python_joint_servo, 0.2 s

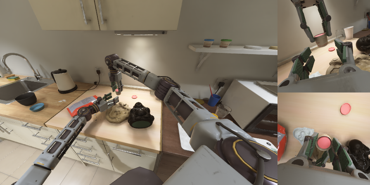R joints 84 27 -66 58 -108 105 -98, 735 -247 1074, 2 -3 -100, -82 -57 0, 45. L joints 49 7 -53 67 -62 26 -76, 714 -198 1024, 36 -93 -2, -93 -36 0, 74. Torso joints 363. Camera 104 -50 1467, 70 -45 -55, -53 -85 0
right.servo_j([1.467, 0.475, -1.153, 1.016, -1.893, 1.827, -1.707])
right.gripper.move(0.045)
left.servo_j([0.855, 0.131, -0.932, 1.166, -1.084, 0.462, -1.327])
left.gripper.move(0.074)
torso.move(0.363)

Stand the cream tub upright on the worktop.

right.servo_j([1.468, 0.471, -1.159, 0.972, -1.896, 1.810, -1.765])
right.gripper.move(0.035)
left.servo_j([0.936, 0.246, -1.048, 1.251, -1.143, 0.469, -1.138])
